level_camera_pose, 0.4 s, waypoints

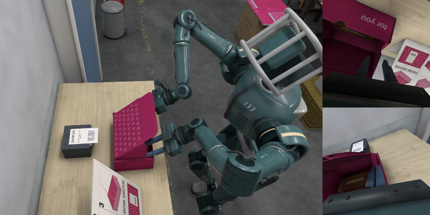R -29 889 738, -87 48 -8, -5 8 100, 3. L 21 876 528, -83 55 -10, 19 10 -98, 36. Base. Camera 1014, 6 76 64, 100 -7 0
R493722434413548492495508600003 L505719382417555490519510402036 B500500500

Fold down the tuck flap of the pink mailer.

R493722434413548492495508600004 L513715377418557506497505400036
